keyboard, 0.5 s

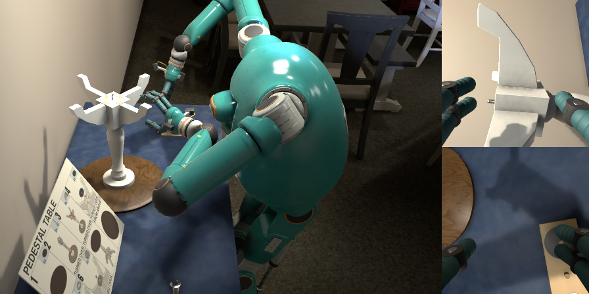R -169 880 1588, -30 93 -22, 7 25 96, 82, tips 0 -50 145, 12 49 146, -12 49 147. L -183 741 1273, -81 1 59, 4 100 3, 82, tips 0 50 145, 12 -49 147, -12 -49 147. Base. Camera 1059, 4 56 82, 100 -7 0

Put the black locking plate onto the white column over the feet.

R> d24 f80 w46 i13 q8 l14
